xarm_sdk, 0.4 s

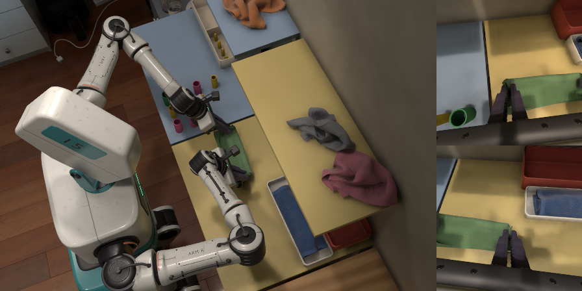R 457 23 65, 48 6 -87, -4 -100 -9, 7. L 471 212 67, 47 -10 -87, -4 -99 10, 9. Base. Camera 267 -600 1515, 9 46 -88, 93 -35 -9
right.set_servo_cartesian([456.9, 22.8, 65.4, -174.4, -28.5, -5.1])
right.set_gripper_position(47)
left.set_servo_cartesian([470.6, 211.6, 67.1, 173.8, -28.4, 0.9])
left.set_gripper_position(57)
base.move(0.0, 0.0, 0.0)

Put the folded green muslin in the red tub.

right.set_servo_cartesian([481.1, -14.6, 97.1, -172.7, -35.5, -6.0])
right.set_gripper_position(27)
left.set_servo_cartesian([492.9, 175.0, 99.3, 171.8, -35.8, 2.8])
left.set_gripper_position(31)
base.move(0.2, 0.0, 0.0)
